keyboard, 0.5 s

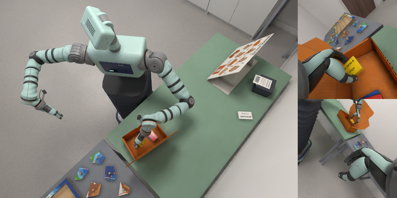R -636 1018 364, 0 100 0, 83 0 -55, 33, tips 12 17 104, 18 62 105, 3 62 105. L -99 1046 192, 1 100 1, 57 -1 82, 45, tips 13 -11 105, 17 -68 106, 3 -68 105. Base. Camera 1143, -4 91 41, 100 4 0

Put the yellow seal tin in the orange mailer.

L> a2 f75 s1 x15 thumb -1 0 0
